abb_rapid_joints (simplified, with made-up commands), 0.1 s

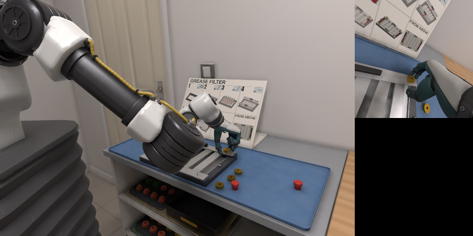R joints -9 47 97 13 -67 64, 394 -540 901, 1 0 -100, 63 -77 0, 38, tips 16 22 125, 25 76 126, 6 75 126, -10 40 66, -21 39 60. Torso joints 441. Base. Camera -398 -511 1284, 94 17 -30, 16 -98 -7
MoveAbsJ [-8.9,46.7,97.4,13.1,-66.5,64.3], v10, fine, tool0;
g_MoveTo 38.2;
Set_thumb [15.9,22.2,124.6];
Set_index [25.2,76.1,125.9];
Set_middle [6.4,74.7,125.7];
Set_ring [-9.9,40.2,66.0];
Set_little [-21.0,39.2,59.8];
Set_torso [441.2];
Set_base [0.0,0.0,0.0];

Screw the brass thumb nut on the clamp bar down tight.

MoveAbsJ [-4.6,46.6,91.5,15.1,-65.1,60.1], v300, fine, tool0;
g_MoveTo 34.5;
Set_thumb [14.9,22.4,124.6];
Set_index [23.9,72.0,125.6];
Set_middle [6.4,71.2,125.3];
Set_ring [-10.0,39.9,65.2];
Set_little [-20.7,39.2,60.0];
